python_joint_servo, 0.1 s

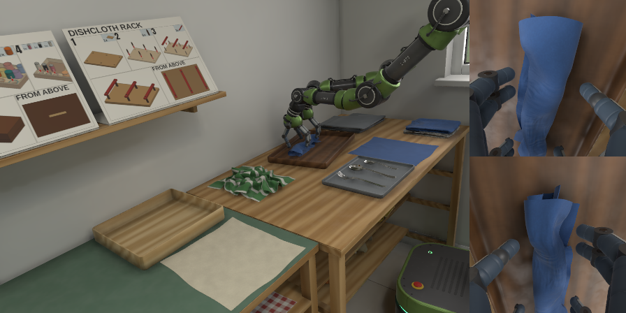R joints -18 43 43 -7 -56 -167, 714 -26 44, -16 -2 -99, -98 -12 16, 65, tips 0 -42 145, 12 40 147, -12 40 147. L joints -12 38 52 -11 -61 -158, 711 98 43, -16 -2 -99, 98 12 -16, 75, tips 0 47 146, 12 -45 147, -12 -45 147. Torso joints 639. Base. Camera -90 1574 635, 59 -73 -35, -80 -59 -12
right.servo_j([-0.311, 0.758, 0.758, -0.123, -0.984, -2.913])
right.gripper.move(0.065)
right.move_thumb(0.000, -0.042, 0.145)
right.move_index(0.012, 0.040, 0.147)
right.move_middle(-0.012, 0.040, 0.147)
left.servo_j([-0.210, 0.671, 0.910, -0.191, -1.069, -2.762])
left.gripper.move(0.075)
left.move_thumb(0.000, 0.047, 0.146)
left.move_index(0.012, -0.045, 0.147)
left.move_middle(-0.012, -0.045, 0.147)
torso.move(0.639)
base.move(0.000, 0.000, 0.000)

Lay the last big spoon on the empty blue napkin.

right.servo_j([-0.312, 0.745, 0.824, -0.119, -1.037, -2.920])
right.gripper.move(0.066)
right.move_thumb(0.000, -0.043, 0.145)
right.move_index(0.012, 0.041, 0.147)
right.move_middle(-0.012, 0.041, 0.147)
left.servo_j([-0.211, 0.663, 0.966, -0.186, -1.117, -2.771])
left.gripper.move(0.076)
left.move_index(0.012, -0.046, 0.147)
left.move_middle(-0.012, -0.046, 0.147)
